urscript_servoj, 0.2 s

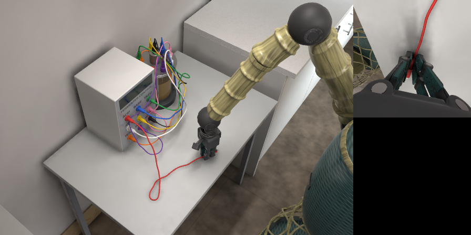R joints 149 -9 14 122 -5 -29 153, 587 -78 19, -5 -5 -100, 73 -68 0, 12. Torso joints 460. Base. Camera 456 805 1283, 19 -62 -76, -95 -31 2
servoj([2.5945, -0.1498, 0.2449, 2.1277, -0.0810, -0.5111, 2.6754])
rq_move(227)
set_torso([0.460])
set_base([0.000, 0.000, 0.0000])

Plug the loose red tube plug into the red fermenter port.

servoj([2.6307, -0.1410, 0.2503, 2.1307, -0.0774, -0.5387, 2.6627])
rq_move(254)
set_base([0.000, 0.000, -0.0004])
